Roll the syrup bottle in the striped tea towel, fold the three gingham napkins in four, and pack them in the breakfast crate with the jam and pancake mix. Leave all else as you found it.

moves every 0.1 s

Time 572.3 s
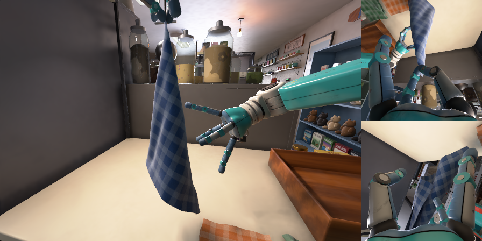C515 R516534335413547487497469405080t500453623i590500614m500546623r404500609e587486277 L495471321520591537407530478000t500499622i575500622m500492626r417500619e427399261 E514514

R489501500
R487501500
R489500500
R490500499
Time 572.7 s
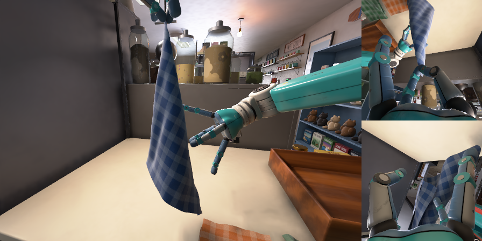C515 R511535335413547487498469405080t500453623i590500614m500546623r404500609e583487277 L495471321520591537407530478000t500499622i575500622m500492626r417500619e428399261 E514514

R491500499
R492500498
R494499497
R496499496
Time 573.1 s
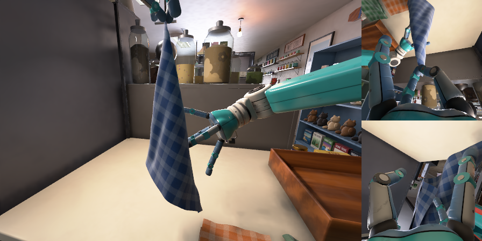C515 R508535334413547487498469405080t500453623i590500614m500546623r404500609e582488278 L495471321520591537407530478000t500499622i575500622m500492626r417500619e428399261 E514514

R498499496
R498500495
R497499494
R498499494
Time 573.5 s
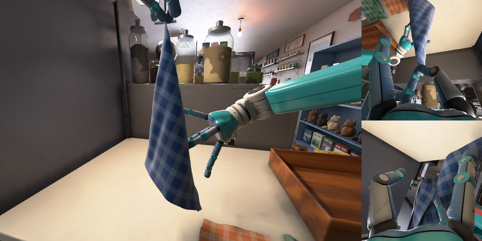C515 R507535333413547487498469405080t500453623i590500614m500546623r404500609e583487277 L495471321520591537407530478000t500499622i575500622m500492626r417500619e428399261 E514514

R498499494
R498499494
R497499493
R497498493
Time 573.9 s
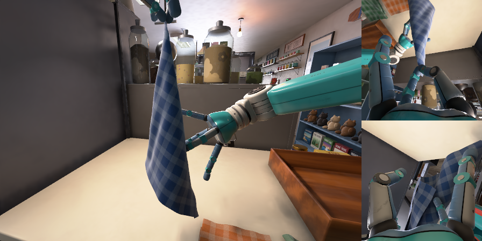C515 R506535330413547487497469405080t500453623i590500614m500546623r404500609e586486277 L495471321520591537407530478000t500499622i575500622m500492626r417500619e428399261 E514514

R498498494
R498498493
R498499493
hold
